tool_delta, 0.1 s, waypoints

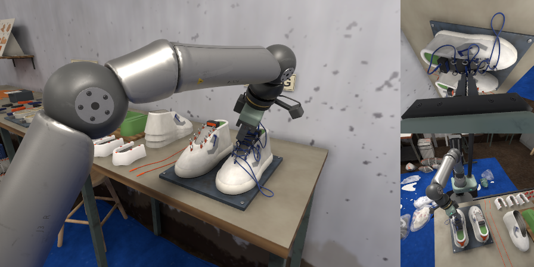R 111 239 609, -19 87 46, -40 35 -84, 3. Base. Camera 374, 0 36 93, 100 0 0

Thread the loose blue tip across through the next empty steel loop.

R503500505499499496497 B500499500
